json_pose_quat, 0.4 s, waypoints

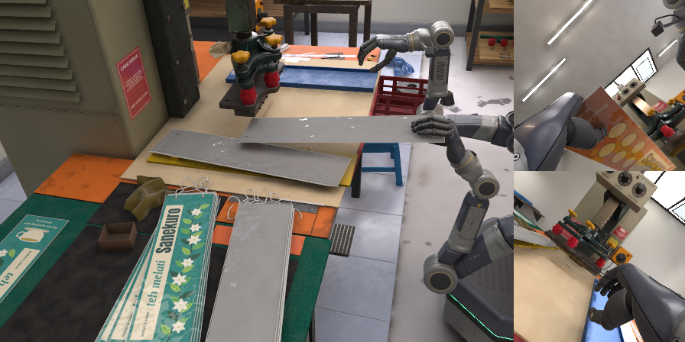R 590 -160 881, 62 11 -78, 76 13 63, 30, tips 15 24 124, 21 69 125, 4 69 125, -12 70 122, -28 72 109. L 419 154 856, 99 -1 14, 14 15 -98, 0, tips 15 -41 124, 20 -54 125, 4 -52 125, -12 -49 122, -28 -51 109. Base. Camera 422 1336 1580, 29 -75 -59, -95 -30 -9
{"right": {"position": [0.590, -0.160, 0.881], "rotation": [0.216, 0.607, 0.721, 0.255], "gripper": 0.030, "thumb": [0.015, 0.024, 0.124], "index": [0.021, 0.069, 0.125], "middle": [0.004, 0.069, 0.125], "ring": [-0.012, 0.070, 0.122], "little": [-0.028, 0.072, 0.109]}, "left": {"position": [0.419, 0.154, 0.856], "rotation": [0.570, -0.427, 0.498, -0.495], "gripper": 0.000, "thumb": [0.015, -0.041, 0.124], "index": [0.020, -0.054, 0.125], "middle": [0.004, -0.052, 0.125], "ring": [-0.012, -0.049, 0.122], "little": [-0.028, -0.051, 0.109]}, "base": [0.000, 0.000, 0.000]}

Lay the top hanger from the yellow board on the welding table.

{"right": {"rotation": [0.216, 0.606, 0.721, 0.256], "little": [-0.028, 0.072, 0.110]}, "left": {"position": [0.407, 0.028, 0.802], "rotation": [0.582, -0.410, 0.482, -0.511], "thumb": [0.015, -0.055, 0.119], "index": [0.020, -0.044, 0.121], "middle": [0.004, -0.049, 0.124], "ring": [-0.012, -0.047, 0.121]}}
